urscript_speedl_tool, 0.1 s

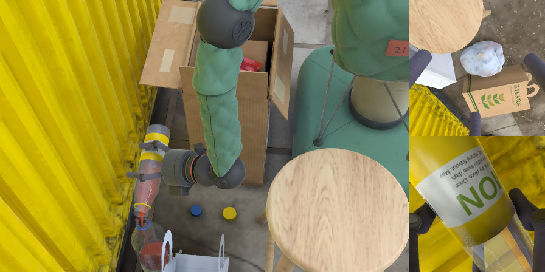R -214 1076 626, -85 41 34, 42 91 -5, 77. L 297 714 357, 0 100 0, 99 0 -13, 102. Camera 1443, -5 84 55, 100 6 0

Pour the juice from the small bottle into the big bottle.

speedl(in_tool([0.000, 0.000, 0.000, 0.00, 0.00, 0.00]), a=5) # right
rq_move(69) # right
speedl(in_tool([0.000, 0.000, 0.000, 0.00, 0.00, 0.00]), a=5) # left
rq_move(0) # left
